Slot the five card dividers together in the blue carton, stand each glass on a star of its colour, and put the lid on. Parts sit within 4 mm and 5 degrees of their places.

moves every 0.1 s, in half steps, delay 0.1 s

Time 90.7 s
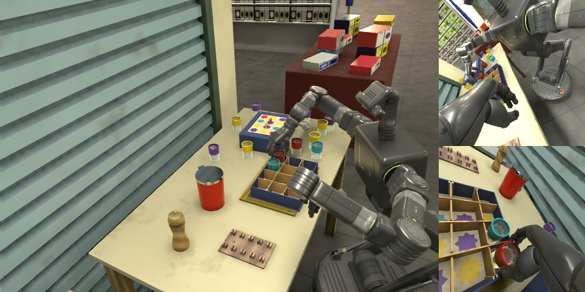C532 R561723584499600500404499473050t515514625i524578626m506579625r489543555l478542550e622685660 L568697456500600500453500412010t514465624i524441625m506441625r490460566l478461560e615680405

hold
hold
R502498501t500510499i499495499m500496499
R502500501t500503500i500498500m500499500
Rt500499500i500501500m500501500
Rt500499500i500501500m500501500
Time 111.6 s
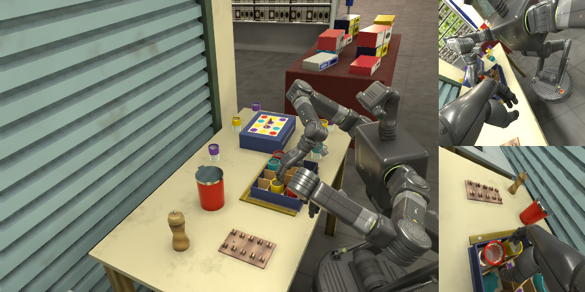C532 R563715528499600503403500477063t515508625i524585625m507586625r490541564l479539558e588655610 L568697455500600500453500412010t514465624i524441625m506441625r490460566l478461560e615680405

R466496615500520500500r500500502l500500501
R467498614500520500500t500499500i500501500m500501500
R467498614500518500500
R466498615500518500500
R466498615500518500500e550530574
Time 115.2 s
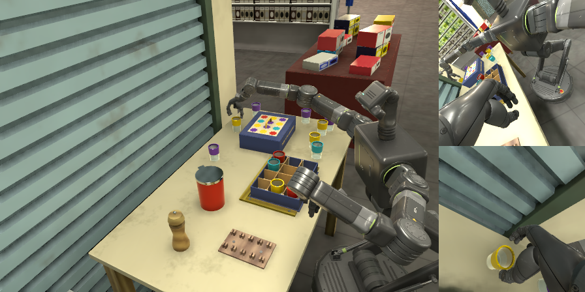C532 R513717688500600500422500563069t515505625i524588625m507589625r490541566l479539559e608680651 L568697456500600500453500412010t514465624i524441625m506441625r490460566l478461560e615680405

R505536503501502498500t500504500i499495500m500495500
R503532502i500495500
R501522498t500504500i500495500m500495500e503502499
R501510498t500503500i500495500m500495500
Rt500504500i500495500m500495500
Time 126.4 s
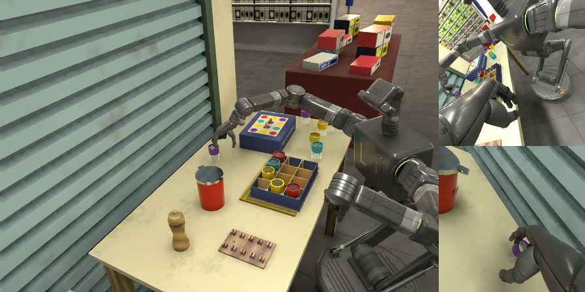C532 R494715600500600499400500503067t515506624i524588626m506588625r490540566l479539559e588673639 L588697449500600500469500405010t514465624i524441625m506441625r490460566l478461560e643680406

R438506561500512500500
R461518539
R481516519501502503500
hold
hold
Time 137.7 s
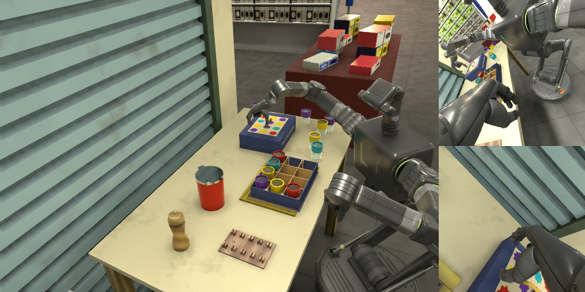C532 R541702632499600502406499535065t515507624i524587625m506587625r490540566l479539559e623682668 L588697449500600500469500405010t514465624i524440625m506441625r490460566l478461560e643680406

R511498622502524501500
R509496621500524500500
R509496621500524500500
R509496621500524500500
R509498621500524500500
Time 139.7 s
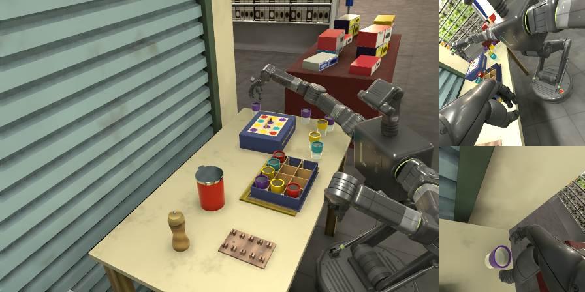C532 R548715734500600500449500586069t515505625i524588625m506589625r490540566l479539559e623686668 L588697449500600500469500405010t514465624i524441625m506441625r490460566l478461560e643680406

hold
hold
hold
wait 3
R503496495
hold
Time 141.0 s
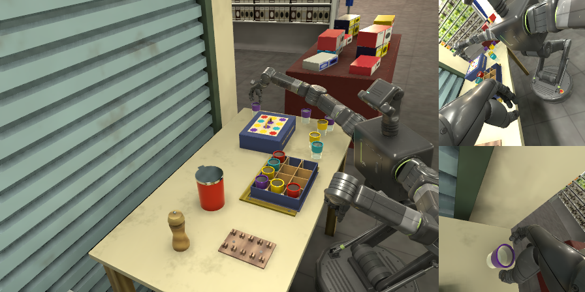C532 R548720734500600500449500586068t515505625i524588625m506588625r490540566l479539559e624687669 L588697449500600500469500405010t514465624i524440625m506441625r490460566l478461560e643680406

R500532500t500504500i500495500m500495500
R502520497t500504500i500495500m500495500
R502508497t500504500i500495500m500495500
Rt500504500i500495500m500495500
Rt500504500i500495500m500495500
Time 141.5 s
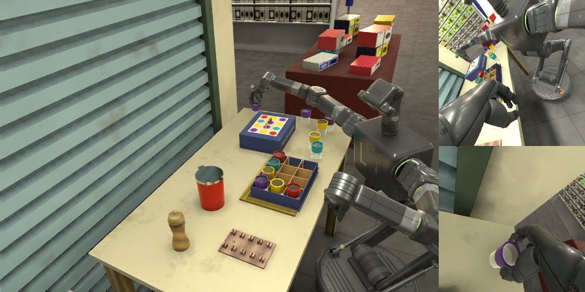C532 R548725734500600500449500586055t515511625i524580625m506581625r490540566l479539559e625689669 L588697449500600500469500405010t514465624i524441625m506441625r490460566l478461560e643680406

Rt500504500i500499500m500495500
Rt500501500m500499500
Rt500505500i499498500m500499500r500500499
R503482499500502500500t500510499i499495499m500497499r500500497l500500498
R503454499t500513498i499494499m500495498
R501424498r500500497l501500497
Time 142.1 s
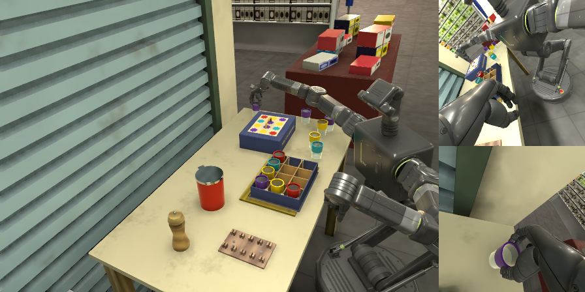C532 R548722735500600500449501586050t515513624i524578625m506578625r490540564l479539558e624688669 L588697449500600500469500405010t514465624i524441625m506441625r490460566l478461560e643680406

R501404498t501512499i500492500m500493499r500500497
R503398495m500493499l501501498
R503396488i499492499r500500497l500500498
R504400474t501513499i499493499l500500498e487450480
R505406458502496501500i499494499r500501497l500500498e506460494
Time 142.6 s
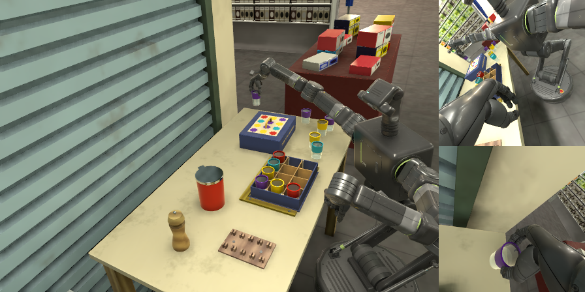C532 R548701733500600499449500586050t515512624i524577626m506577625r490540560l479540555e618679665 L588697449500600500469500405010t514465624i524440625m506441625r490460566l478461560e643680406

R505420435500490500500
R507438410500480500500r500501498l500501498
R510458390500474500500e541542528
R512476380500472500500e533554526
R511490377500474500500r500501499l500501499e531548519
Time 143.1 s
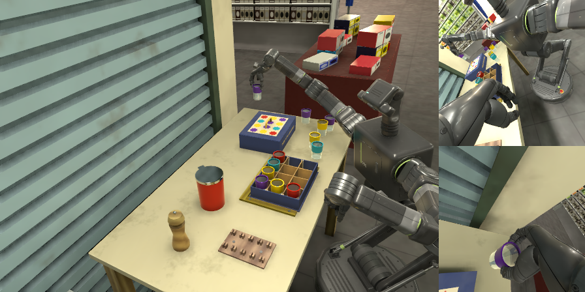C532 R549686711500600501436499577050t515513624i524577626m506577625r490541557l478541552e625681668 L588697449500600500469500405010t514465624i524441625m506441625r490460566l478461560e643680406

R510496374498476499500
R509496373498476499500
R509498373498474499500r499501499
R510498374498474499500
R510498374498474499500
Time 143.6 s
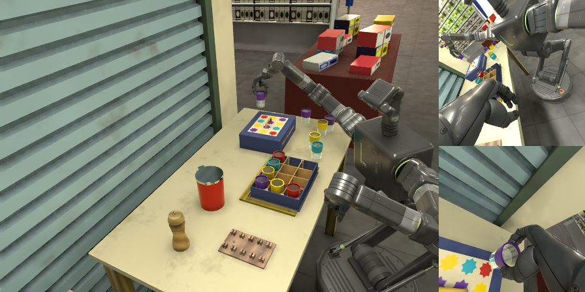C532 R551686681500600501422499562050t515513624i524577626m506577625r490542556l478542551e630688671 L588697449500600500469500405010t514465624i524441625m506441625r490460566l478461560e643680406

R509498373498476499500
R507498372498476499500
R508498375498476499500
R509498373498474499500
R508498375497474501500e485474490
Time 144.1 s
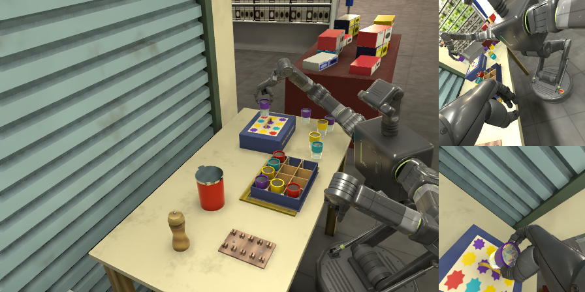C532 R552686654500600501412499547050t515513624i524577626m506577625r490542556l478542551e629687670 L588697449500600500469500405010t514465624i524441625m506441625r490460566l478461560e643680406

R508498375497474501500e483468489
R509496376498476499500
R510498374498476499500
R509496373498474499500
R509498376498474499500
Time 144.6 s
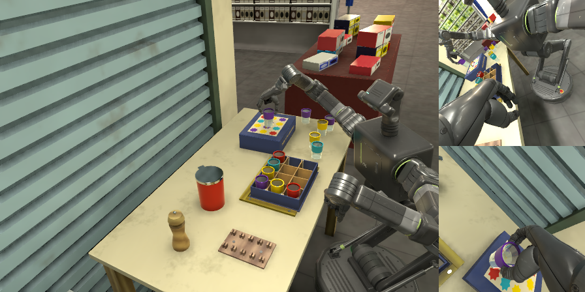C532 R554686621500600501403500526050t515513624i524577626m506577625r489542556l478542551e622678666 L588697449500600500469500405010t514465624i524441625m506441625r490460566l478461560e643680406

R509496376498476499500
R509498376499476502500e458452465
R509496376499476502500e460444458
R509496376500474500500
R510496379498476499500
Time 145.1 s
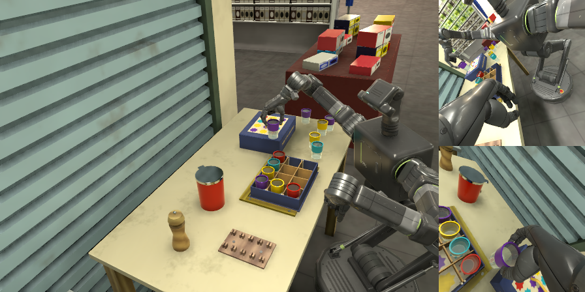C532 R555686591500600501400500505050t515513624i524577626m506577625r489542556l478542551e611665657 L588697449500600500469500405010t514465624i524441625m506441625r490460566l478461560e643680406

R510498379498476499500
R508498378497476501500e453456435
R509500380497474501500e457458433
R508508385499474502500e455468432
R510524390500474500500e454480434
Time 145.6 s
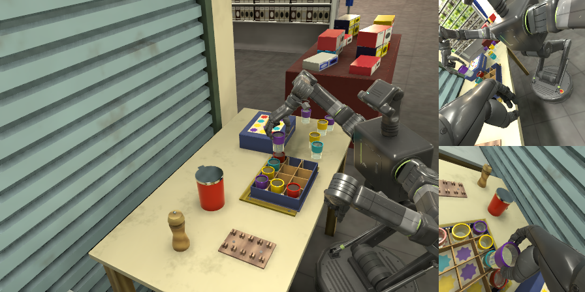C532 R557687561500600500401500484050t515513624i524577626m506577625r489542556l478542551e599655641 L588697448500600500469500405010t514465624i524441625m506441625r490460566l478461560e643680406

R508540408500478500500e460492444
R505548435497486501500e469502462
R504554460497494501500
R503560476
R504558486
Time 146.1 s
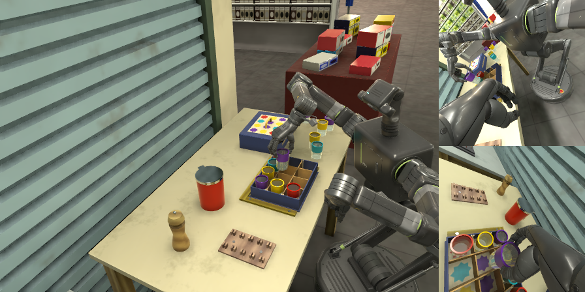C532 R558699545500600500404500474050t515513624i524577626m506577625r489542556l478542551e591655631 L588697448500600500469500405010t514465624i524440625m506441625r490460566l478461560e643680406

R501550494
R501532498
R502516501
hold
hold
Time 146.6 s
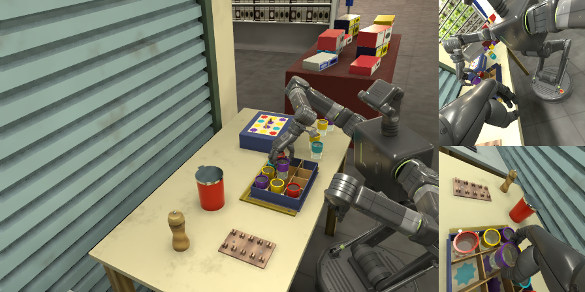C532 R558707544500600500403500474050t515513624i524577626m506577625r489542556l478542551e589658630 L588697448500600500469500405010t514465624i524441625m506441625r490460566l478461560e643680406

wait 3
R501498506
hold
R501498506
hold
hold
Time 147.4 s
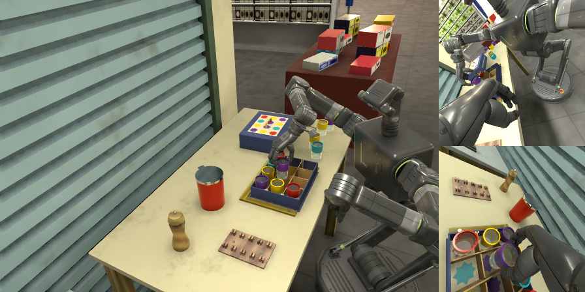C532 R558707545500600500403500474050t515513624i524577626m506577625r489542556l478542551e589659631 L588697448500600500469500405010t514465624i524441625m506441625r490460566l478461560e643680406

hold
R504516500500498500500
R507536500e494510499
R507554500500498500500e491514499
R504556500
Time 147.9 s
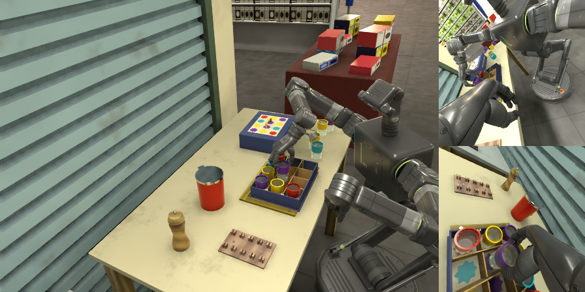C532 R558712544500600500404500473050t515513624i524577626m506577625r489542556l478542551e588660631 L588697448500600500469500405010t514465624i524441625m506441625r490460566l478461560e643680406

R503550502
R503540502
R501526503
R501516503
hold
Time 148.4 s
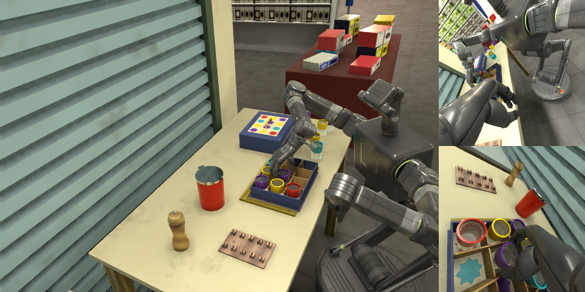C532 R558723544500600500404500473050t515513624i524577626m506577625r489542556l478542551e586664630 L588697448500600500469500405010t514465624i524441625m506441625r490460566l478461560e643680406

hold
hold
R502498501t501510499i500495499m500496499
R502500501t500503500i500498500m500499500
Rt500499500i500501500m500501500
Rt500499500i500501500m500501500
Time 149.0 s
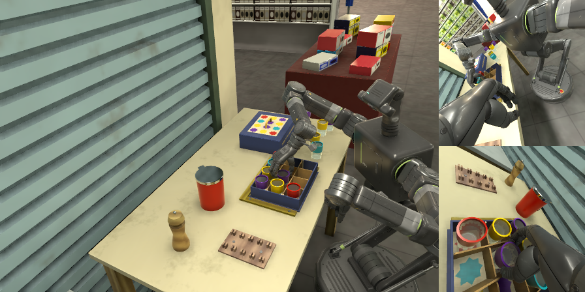C532 R558724544500600500404500473051t515512624i524578625m506578625r489542556l478542551e586665630 L588697448500600500469500405010t514465624i524441625m506441625r490460566l478461560e643680406

Rt500498500i500502500m500502500
Rt500498500i500502500m500502500
Rt500495500i500506500m500506500r500499501l500499501
Rt500497500r501497503l500500503
R503478507499500502500t500499500i499504500r500499506l500499503
R504452512m500502500r500499505l501498506
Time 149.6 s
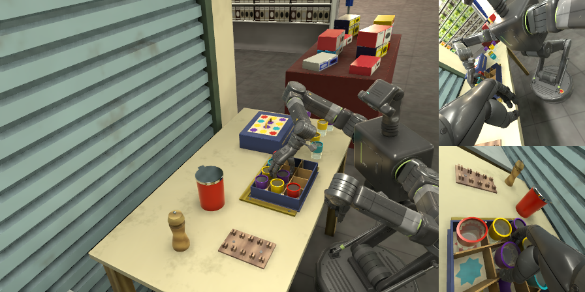C532 R559723544500600500404500473063t515507625i524585626m506585626r490540559l478541553e586665631 L588697448500600500469500405010t514465624i524441625m506441625r490460566l478461560e643680406

R507438523499494502500
R509440534500486500500i500501500r500500502l500500503
R510454544500476500500r500500502l500500502e539506558
R511466547500468500500t500499500m500501500r500500502e542516564
R510478551500462500500r500500502l501500501e544528565
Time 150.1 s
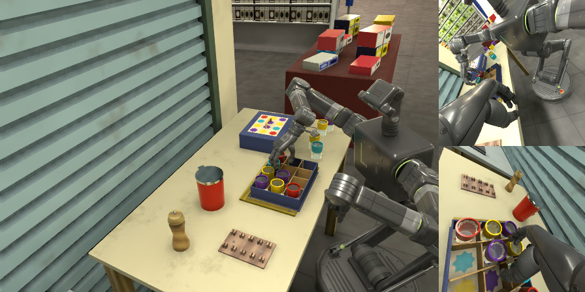C532 R560711551499600500407499462063t515508625i524586626m506586626r490540564l478539558e592663638 L588697448500600500469500405010t514465624i524441625m506441625r490460566l478461560e643680406

R512482557500460500500i500501500m500501500r500500502l501500501
R513488562500460500500
R514492568500460500500t500499500i500501500m500501500
R517496579500460500500
R518498589503460499500t500499500i500501500m500501500
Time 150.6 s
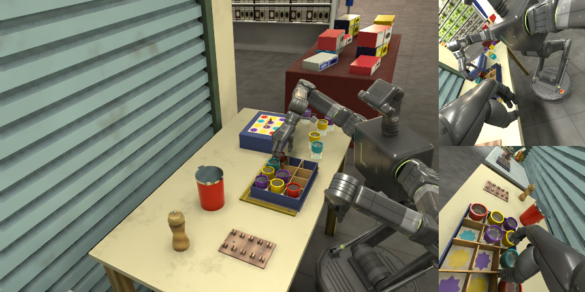C532 R563708567499600499427499431066t515507625i524587626m506587626r490540566l479539560e607675658 L588697449500600500469500405010t514465624i524441625m506441625r490460566l478461560e643680406

R519500590503460499500
R517502582500460500500t500499500i500501500m500501500
R514504568500460500500
R512506557500460500500t500499500i500501500m500501500
R509508539502464501500
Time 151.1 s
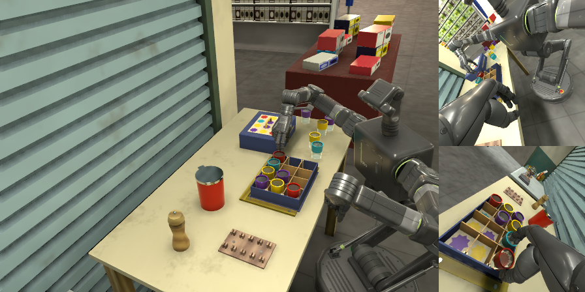C532 R567709586499600499454499411068t515506625i524588626m506588625r490540566l479539560e621686667 L588697449500600500469500405010t514465624i524441625m506441625r490460566l478461560e643680406

R506512528503470499500
R505508515503480499500
R503504507
hold
hold
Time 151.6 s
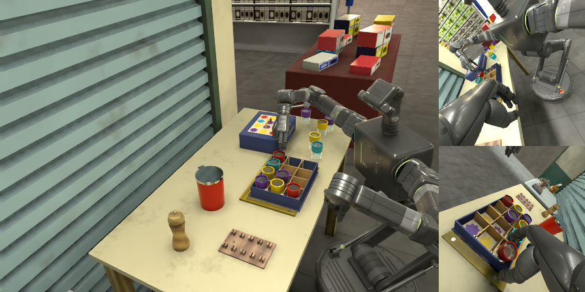C532 R568711590500600500467500406068t515505625i524588626m506588625r490540566l479539560e622688668 L588697449500600500469500405010t514465624i524441625m506441625r490460566l478461560e643680406

hold
hold
R501498498
R502498497
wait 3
B498501498
B488503491
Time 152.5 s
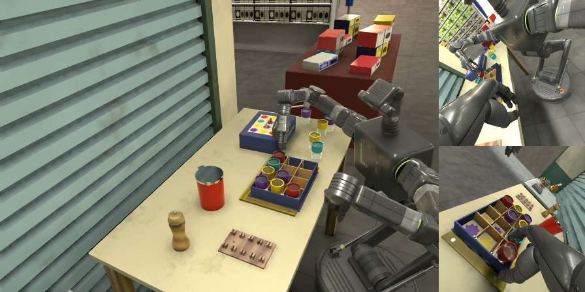C532 R568711590500600500467500406068t515505625i524588626m506588625r490540566l479539560e622687668 L588697449500600500469500405010t514465624i524441625m506441625r490460566l478461560e643680406

B473507479
B459511469
B450514462
B447515461
B452513464
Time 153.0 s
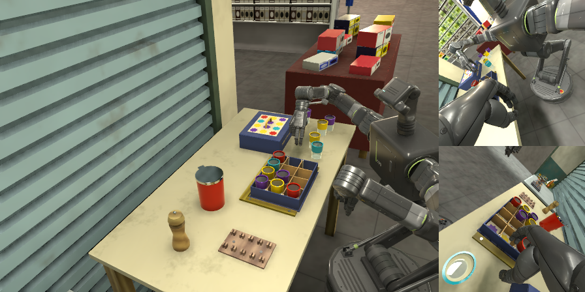C532 R594711598499600500458500409068t515505625i524588626m506588625r490540566l479539560e650688670 L600696456500600500460500408010t514465624i524440625m506441625r490460566l478461560e649680407

B462510471
B477506481
B492503493
hold
hold
